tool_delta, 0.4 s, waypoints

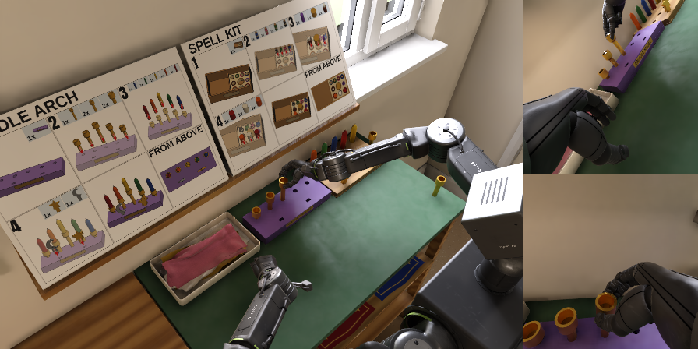R 71 977 913, -59 79 -15, -26 -2 96, 22, tips 14 22 104, 20 57 105, 6 57 105, -8 36 47, -18 35 43. L 19 1022 607, -4 99 16, 23 17 -96, 38, tips 13 -14 105, 18 -64 105, 3 -64 105, -10 -65 102, -23 -67 92. Base. Camera 1091, 0 72 70, 100 0 0

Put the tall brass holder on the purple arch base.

R500500500500500500504t500498500i500502500m500502500r500500500l500500500 L500500500500500500501t500500500i500500500m500500500r500501500l500500500 B500500500
